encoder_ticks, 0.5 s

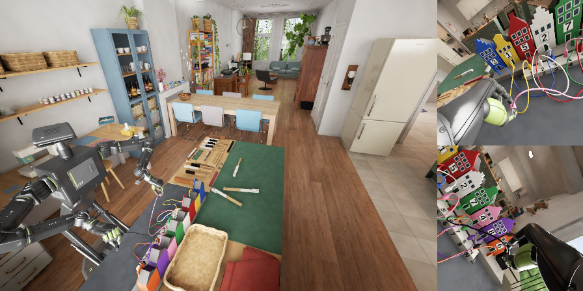R joints 100 58 -122 129 4 -69 81, 516 -239 191, 54 -27 -80, 84 29 46, 0, tips 15 37 124, 19 58 126, 6 45 63, -10 43 56, -22 42 51. L joints 77 54 -99 124 30 -75 102, 464 197 97, 10 -10 -99, -95 -30 -6, 1, tips 15 -36 124, 16 -59 125, 7 -46 62, -10 -43 56, -22 -42 50. Torso joints 437. Base. Camera 1191 -595 1077, -27 82 -51, 95 31 -2
3187,2711,659,3520,2092,1267,2971,0,15,37,124,19,58,126,6,45,63,-10,43,56,-22,42,51,2927,2668,920,3464,2392,1189,3206,1,15,-36,124,16,-59,125,7,-46,62,-10,-43,56,-22,-42,50,437,0,0,2048

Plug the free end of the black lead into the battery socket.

3337,2725,698,3525,2156,1364,2862,0,16,43,122,17,51,124,6,45,63,-10,42,57,-22,42,51,2815,2752,998,3492,2277,1409,3444,0,17,-47,121,18,-47,121,7,-46,62,-10,-42,56,-22,-42,50,436,0,0,2048
